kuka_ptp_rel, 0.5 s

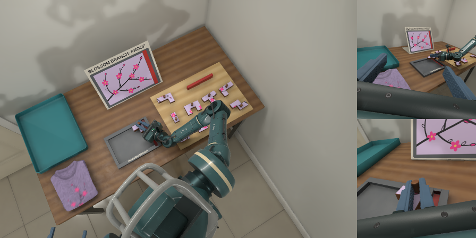R joints 54 49 -109 104 -45 -56 -60, 501 -176 58, 93 23 -27, 25 -97 1, 13. L joints -32 14 61 131 -58 84 -67, 261 327 287, 67 -74 -8, -74 -66 -11, 110. Torso joints 414. Base. Camera 37 -42 1349, 25 -23 -94, -67 -74 0

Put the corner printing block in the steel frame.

R: PTP_REL {A1 0.72, A2 -0.83, A3 -0.22, A4 -0.84, A5 5.38, A6 2.21, A7 -2.94}
R: GRIP(0.3)
